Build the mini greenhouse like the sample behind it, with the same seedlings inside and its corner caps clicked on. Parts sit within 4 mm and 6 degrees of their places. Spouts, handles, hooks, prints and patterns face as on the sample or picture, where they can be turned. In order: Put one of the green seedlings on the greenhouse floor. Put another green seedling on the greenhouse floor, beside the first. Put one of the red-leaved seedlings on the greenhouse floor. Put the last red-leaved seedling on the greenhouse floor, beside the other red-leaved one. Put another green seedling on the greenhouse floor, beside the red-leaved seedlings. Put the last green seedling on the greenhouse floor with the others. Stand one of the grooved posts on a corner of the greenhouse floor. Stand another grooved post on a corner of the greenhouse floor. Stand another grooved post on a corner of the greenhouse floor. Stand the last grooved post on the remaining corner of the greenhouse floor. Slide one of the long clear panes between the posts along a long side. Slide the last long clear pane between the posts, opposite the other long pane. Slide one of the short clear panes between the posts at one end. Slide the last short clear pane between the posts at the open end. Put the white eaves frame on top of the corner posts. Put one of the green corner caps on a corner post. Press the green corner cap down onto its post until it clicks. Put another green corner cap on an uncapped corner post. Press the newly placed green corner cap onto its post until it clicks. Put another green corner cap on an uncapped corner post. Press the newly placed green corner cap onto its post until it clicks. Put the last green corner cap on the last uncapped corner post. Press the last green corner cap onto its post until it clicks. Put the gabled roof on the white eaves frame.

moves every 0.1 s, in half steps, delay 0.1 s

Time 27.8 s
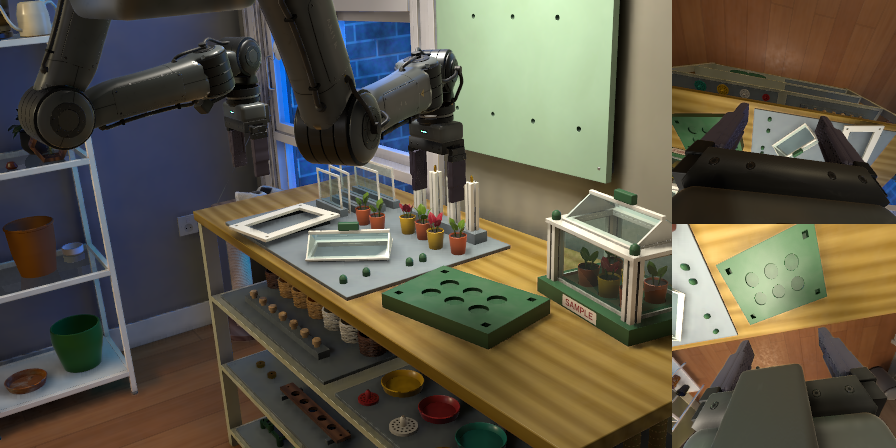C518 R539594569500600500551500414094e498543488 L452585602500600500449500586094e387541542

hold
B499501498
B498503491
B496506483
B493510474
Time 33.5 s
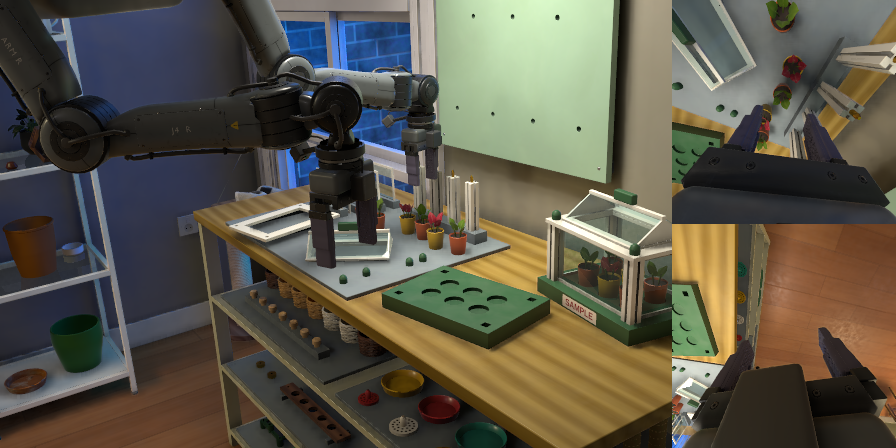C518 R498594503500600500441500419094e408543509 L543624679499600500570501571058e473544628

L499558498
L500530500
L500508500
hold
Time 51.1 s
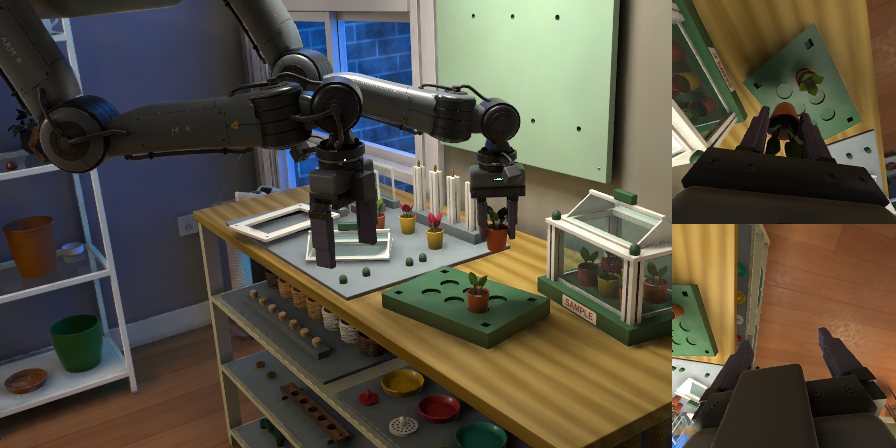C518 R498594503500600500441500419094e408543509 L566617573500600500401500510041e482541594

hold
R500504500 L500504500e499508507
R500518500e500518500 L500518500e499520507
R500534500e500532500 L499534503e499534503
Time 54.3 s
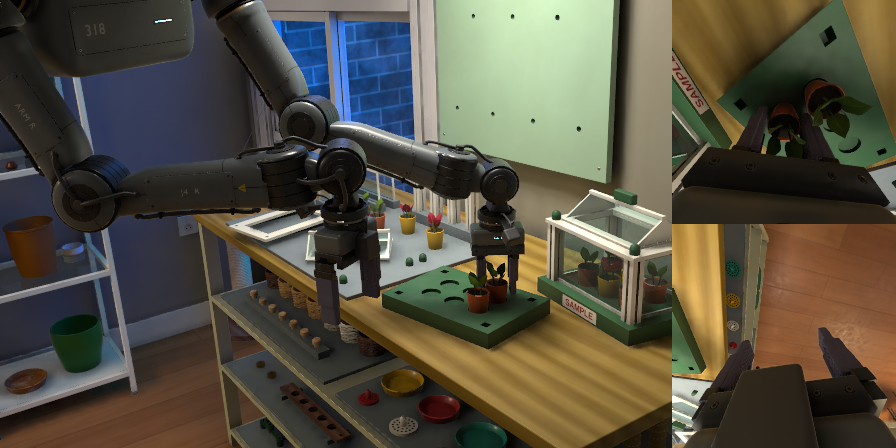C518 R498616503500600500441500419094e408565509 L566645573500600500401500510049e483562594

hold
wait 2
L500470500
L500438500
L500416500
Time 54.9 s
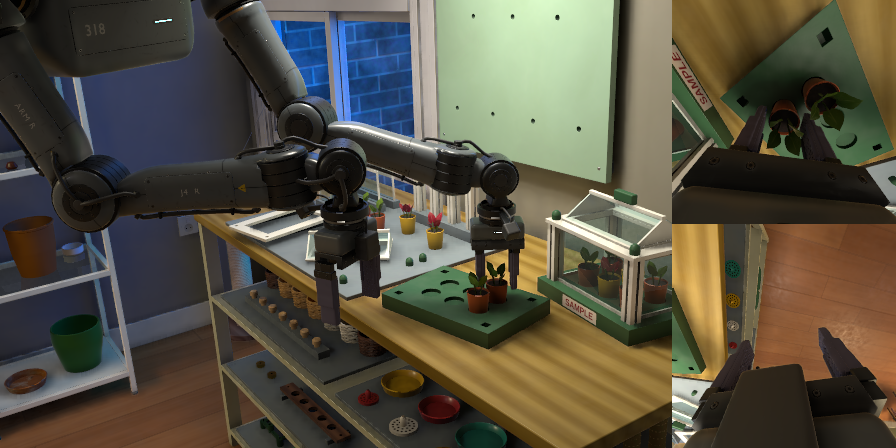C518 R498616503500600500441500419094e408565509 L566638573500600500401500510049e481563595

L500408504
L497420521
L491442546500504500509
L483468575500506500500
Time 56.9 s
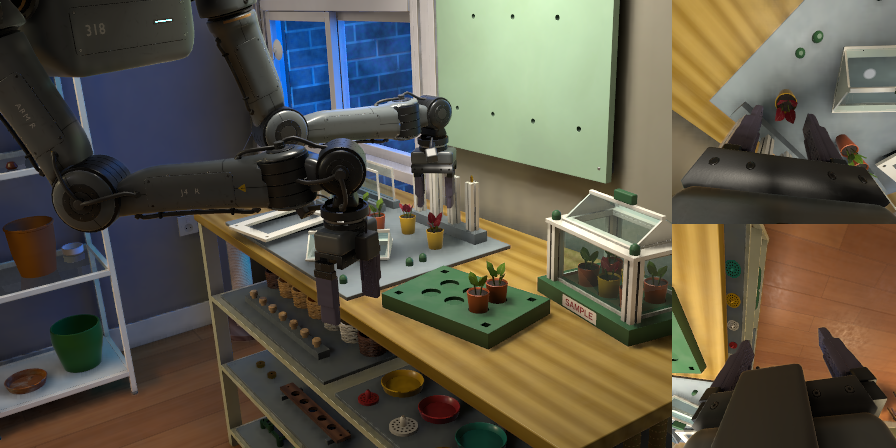C518 R498616503500600500441500419094e408565509 L548631661501600500406501534058e467569621

L501506502
L500500500500502500500
L500500500
hold
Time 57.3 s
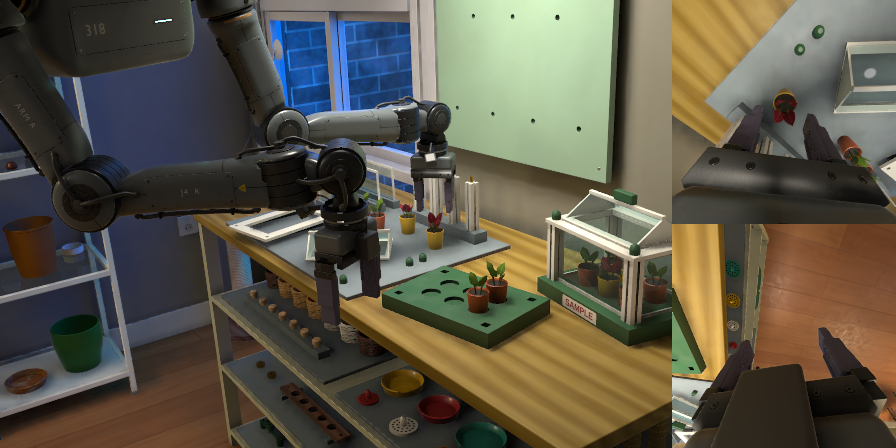C518 R498616503500600500441500419094e408565509 L548632661500600500406500535058e467569621

hold
hold
L499522498500508500500
L499544498500516500500
L496556497501518502500
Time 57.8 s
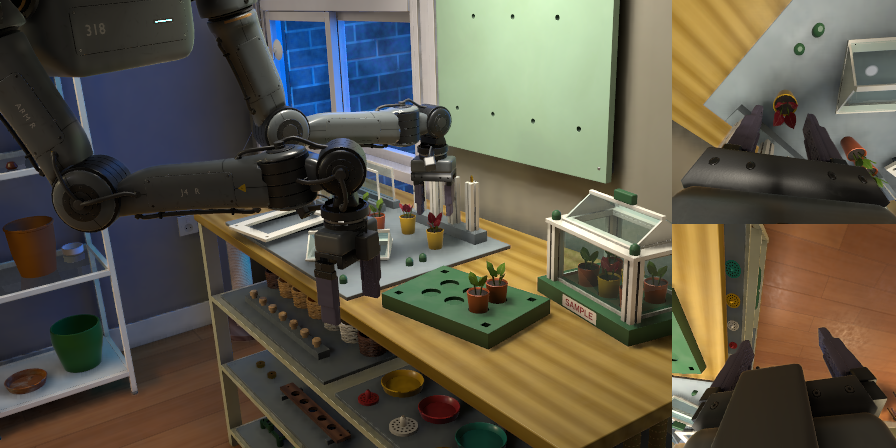C518 R498616503500600500441500419094e408565509 L548636661500600500409500540058e468569621

L497558499500516500500
L498552501
L500540500500502500500
L500520500
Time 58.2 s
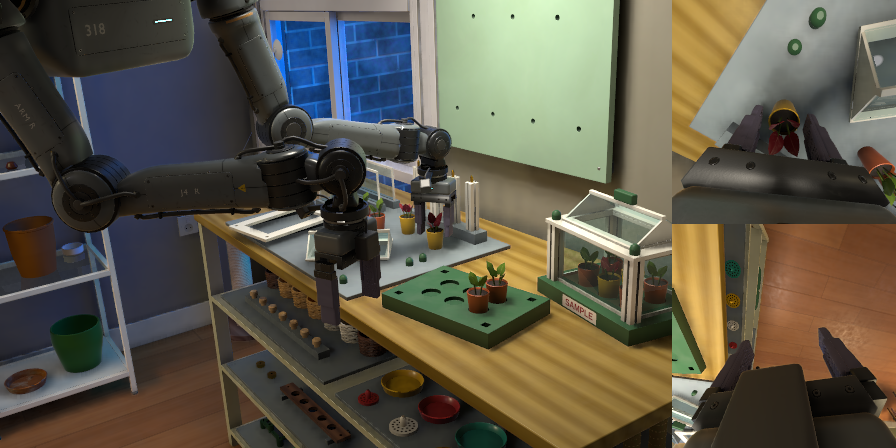C518 R498616503500600500441500419094e408565509 L548648661500600500412500547058e470568622

hold
L500500500
L500500500500500500479
hold
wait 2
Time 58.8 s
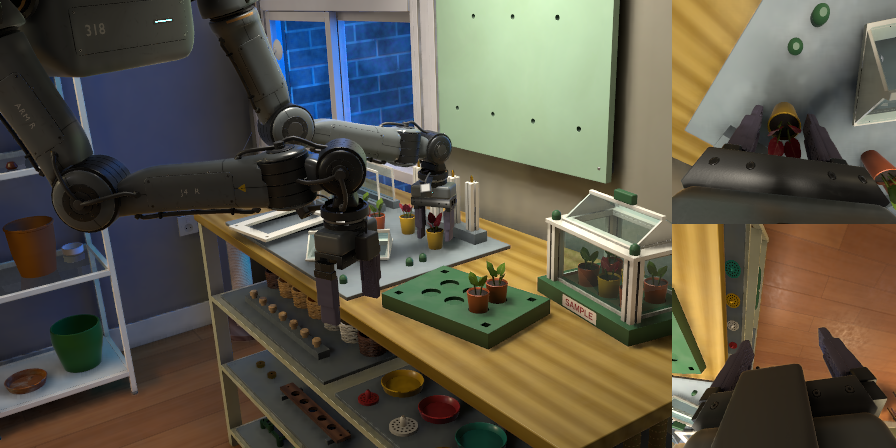C518 R498616503500600500441500419094e408565509 L548648661500600500412500547058e470568622

hold
hold
hold
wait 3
L500474496
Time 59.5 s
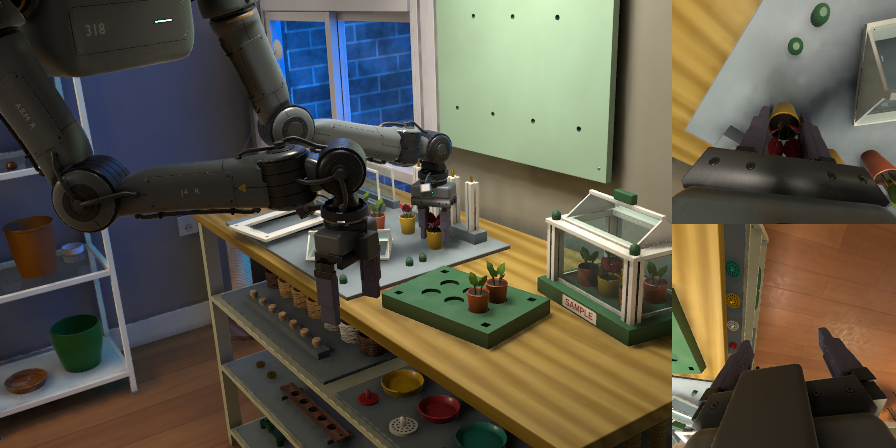C518 R498616503500600500441500419094e408565509 L548648661500600500412500547040e470568622

L499448489
L498442463500496500500
L498446436500490500500
L497460412500488500500
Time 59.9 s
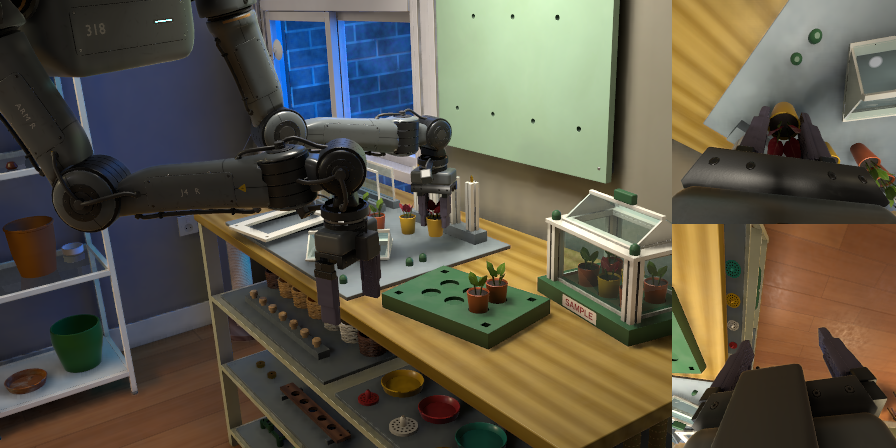C518 R498616503500600500441500419094e408565509 L548636653500600500410500544040e464570618

L498474401500488500500
L497482399500488500500
L499482398498488501500
L498482396498486501500
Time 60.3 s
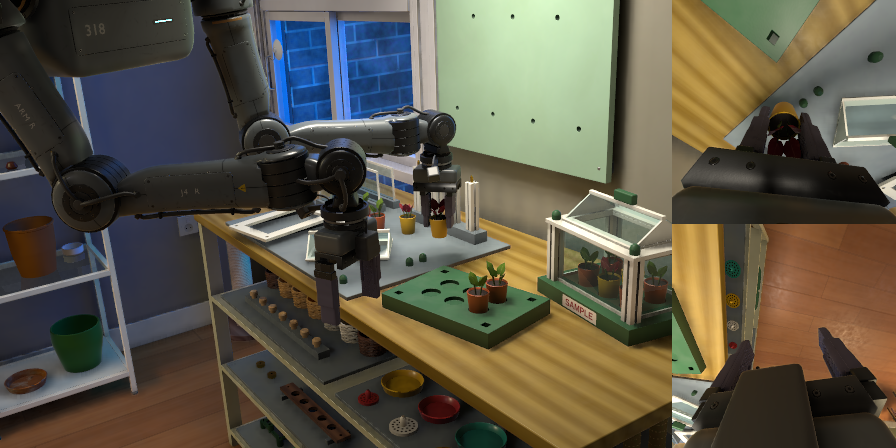C518 R498616503500600500441500419094e408565509 L547631631500600500406500535040e459572613

L499482398500486500500
L497484399500488500500
L497482399498488501500
L497482399498486501500
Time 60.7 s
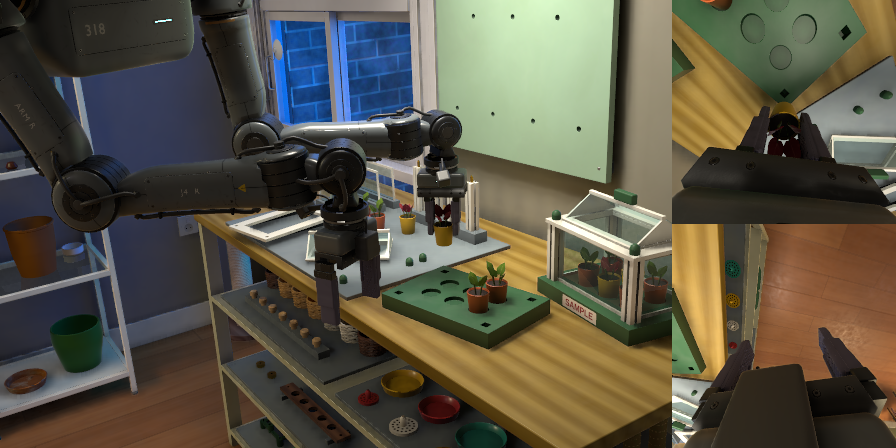C518 R498616503500600500441500419094e408565509 L547627608500600500403500525040e457572612

L499480398500486500500
L499482398500488500500
L498486401498488501500
L497500412498488501500
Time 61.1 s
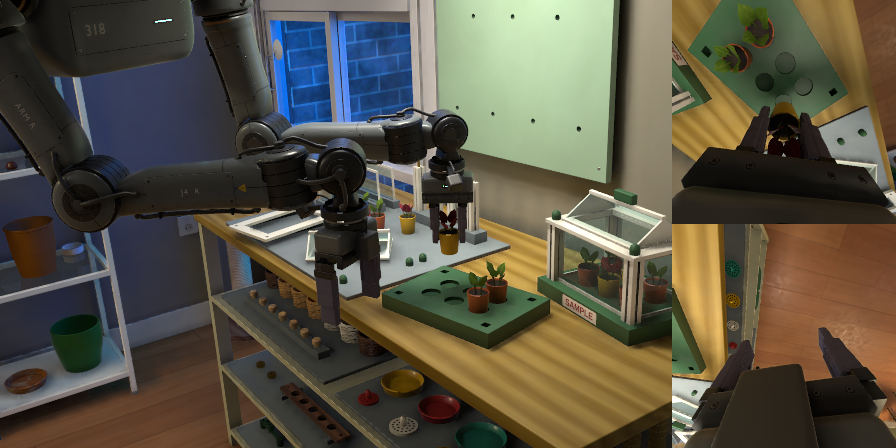C518 R498616503500600500441500419094e408565509 L546624585500600500401500515040e461571610

L500516431500490500500
L499542461
L499562485
L498564496e488502479
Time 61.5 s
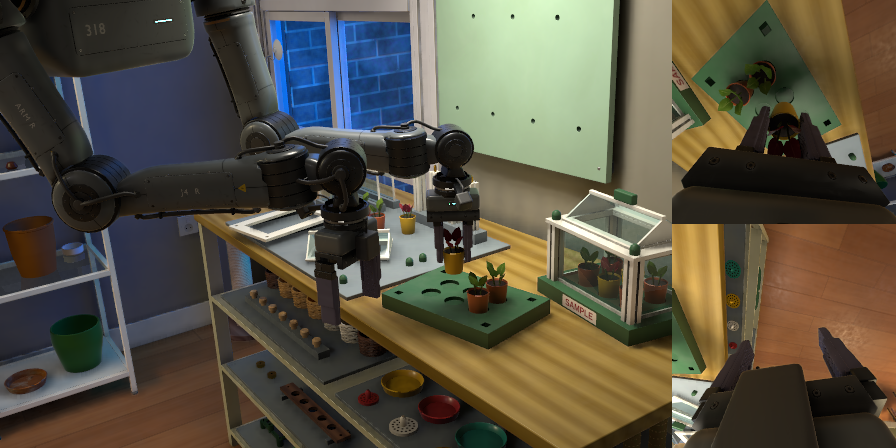C518 R498616503500600500441500419094e408565509 L546632575499600500401499510040e463571604

L500552500
L499530503
hold
hold
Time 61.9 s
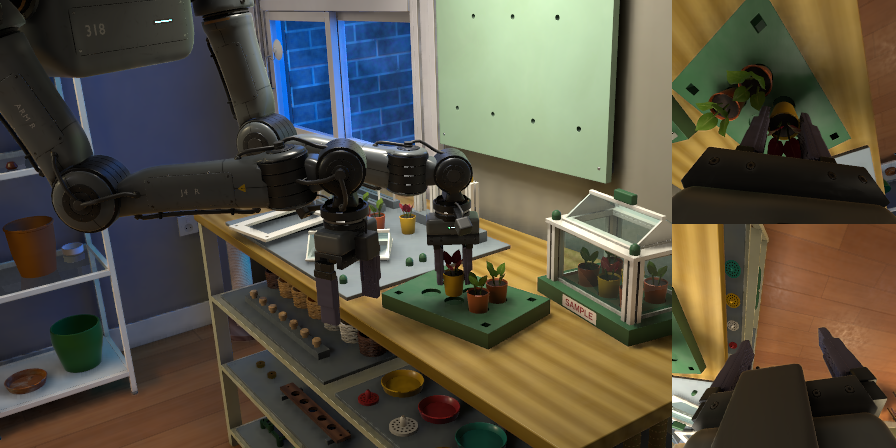C518 R498616503500600500441500419094e408565509 L546639575500600500401500511040e462571602

hold
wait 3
L500512500
L500524500
L499526498
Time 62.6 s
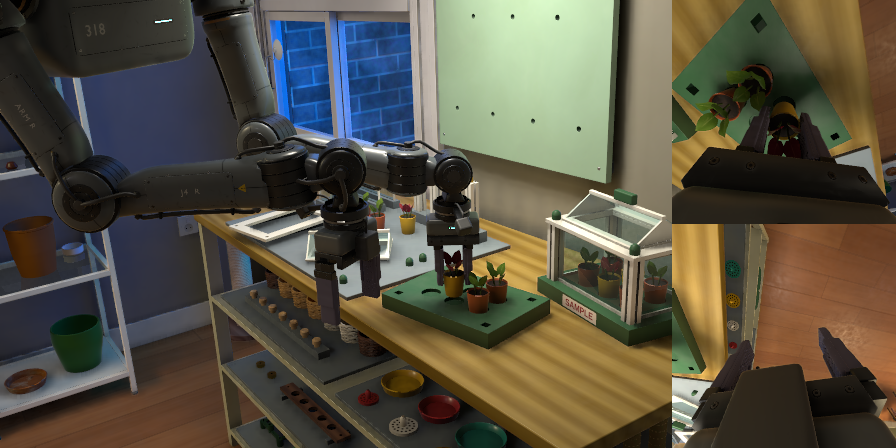C518 R498616503500600500441500419094e408565509 L546641575500600500401500511040e462571601

L500520500
L500510500
hold
L500500500
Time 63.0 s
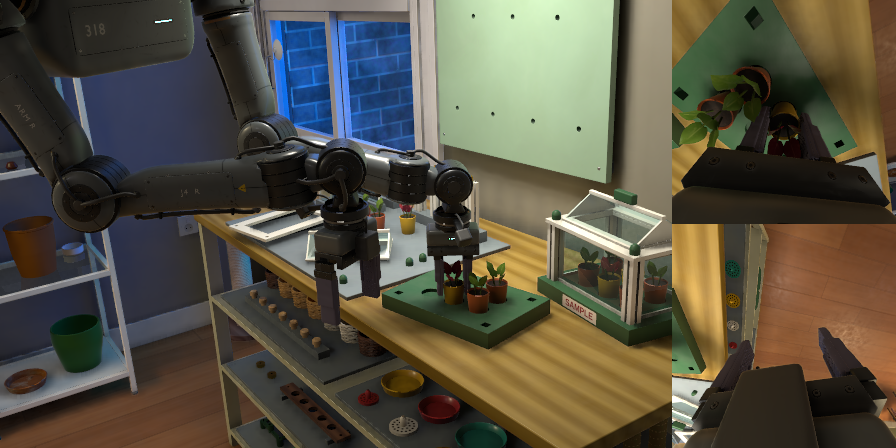C518 R498616503500600500441500419094e408565509 L546645575500600500401500511040e462571600

hold
L500500500500500500510
L500500500500500500509
hold
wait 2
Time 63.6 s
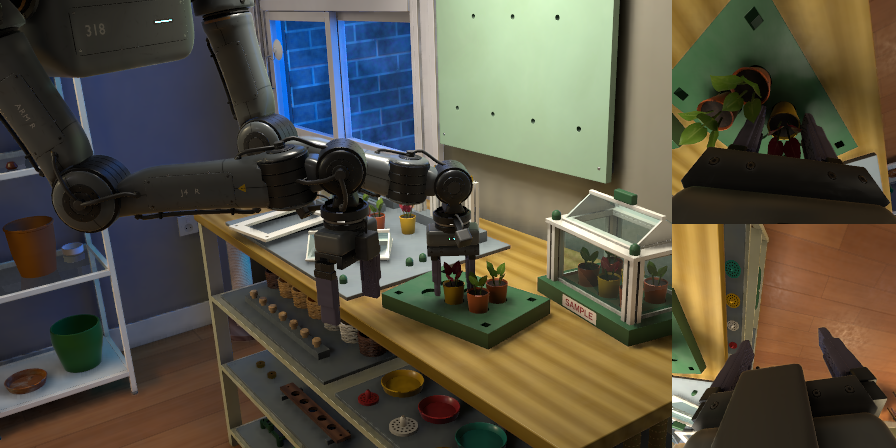C518 R498616503500600500441500419094e408565509 L546645575500600500401500511049e462571600

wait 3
L500470500
L500438500
L501416502
L500408504500498500500
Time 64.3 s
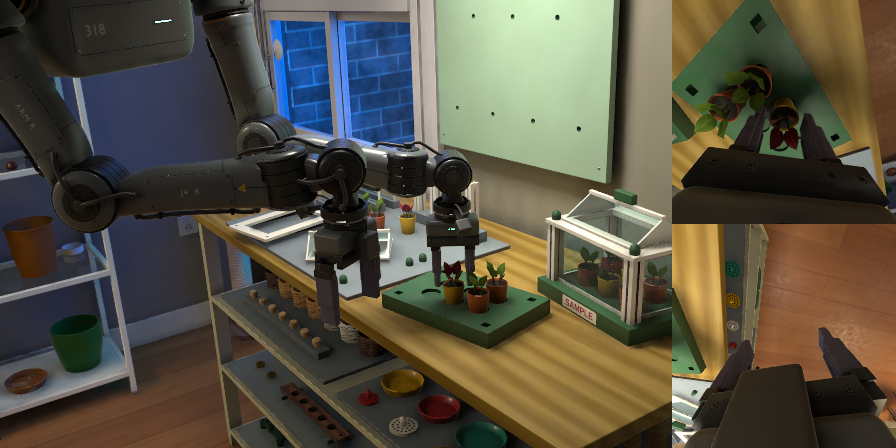C518 R498616503500600500441500419094e408565509 L546636575500600500401500511049e462571604

L498420523500496500500
L495442549500494500509
L491468578501492502500
L490490598501490502500
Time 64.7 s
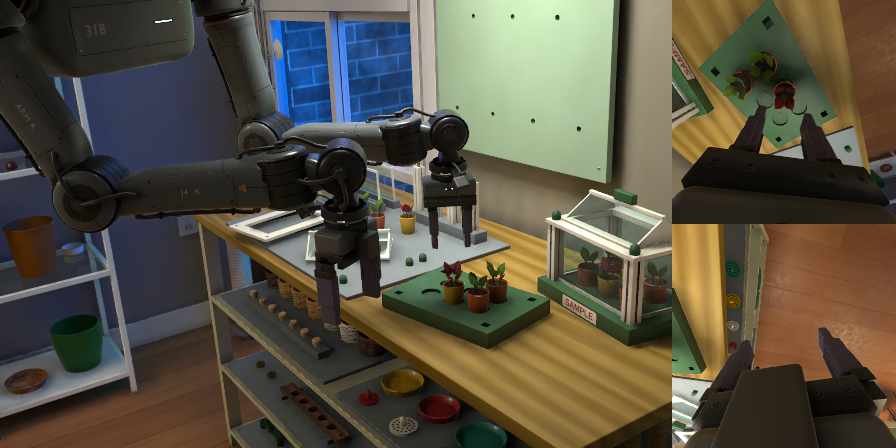C518 R498616503500600500441500419094e408565509 L545620583501600500400501507049e460572612

L490500607500488500500
L490504607500488500500
L490506607500488500500
L490508607500488500500
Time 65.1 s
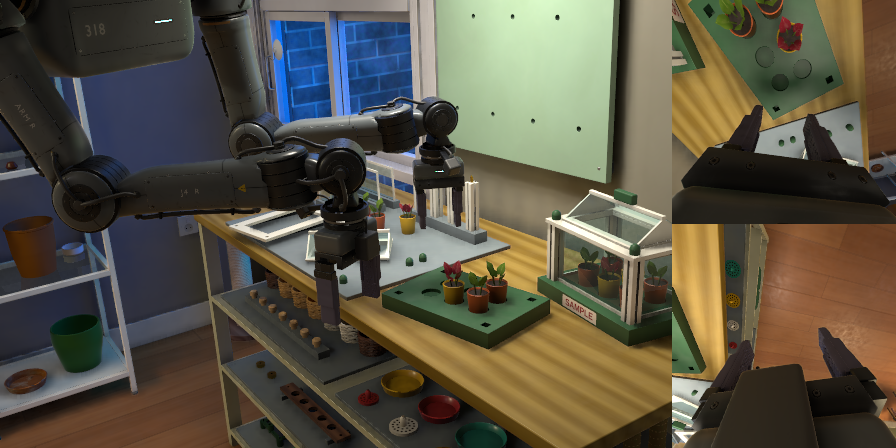C518 R498616503500600500441500419094e408565509 L543620606500600500400500498058e454572616

L490508607501488502500
L492506606501488502500
L493504608502488499500
L490506607502488499500
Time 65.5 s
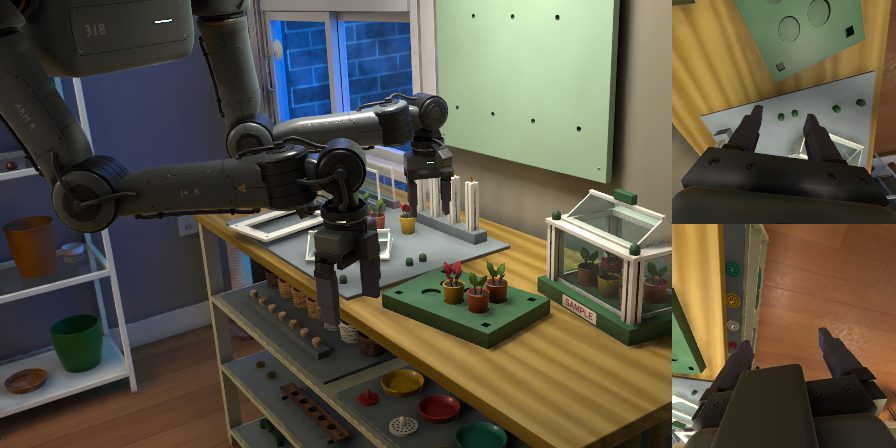C518 R498616503500600500441500419094e408565509 L541621630500600499401500489058e453572617

L490508607500488500500
L492506606500488500500
L490506607503488501500
L490506607503488501500
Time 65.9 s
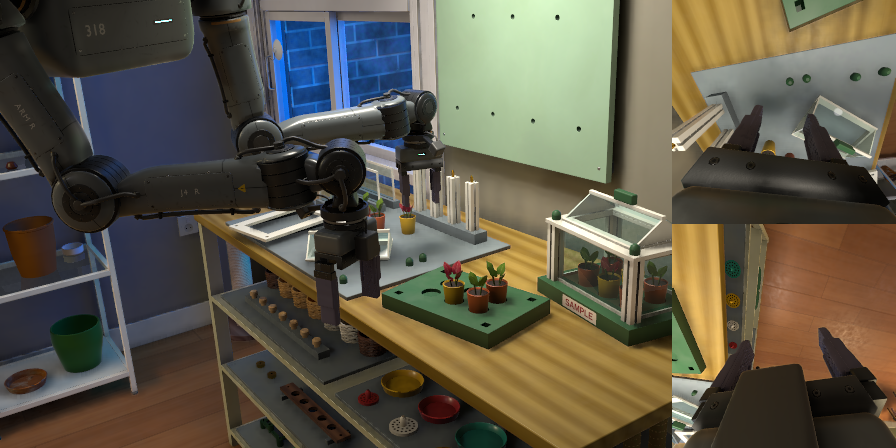C518 R498616503500600500441500419094e408565509 L538623654500600499402500480058e457572620

L490504607502488499500
L491506605500488500500
L492514602500488500500
L493520595502490499500
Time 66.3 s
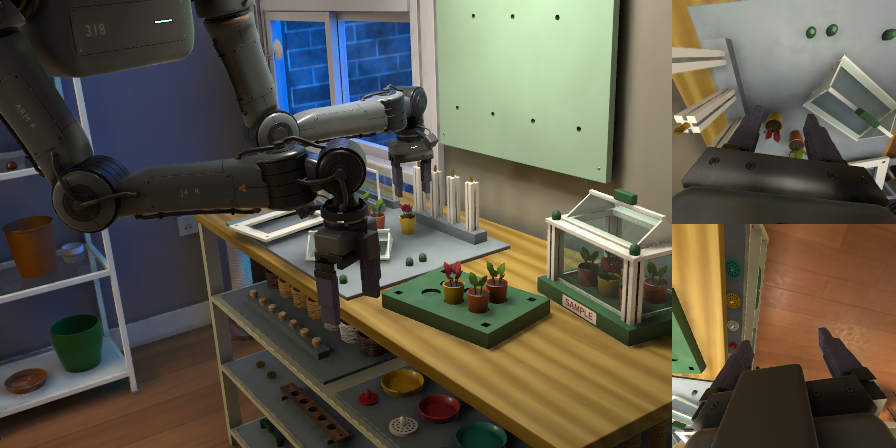C518 R498616503500600500441500419094e408565509 L536625678500600499404500471058e465569626

L493530563502492499500
L496536529
L497526508
hold
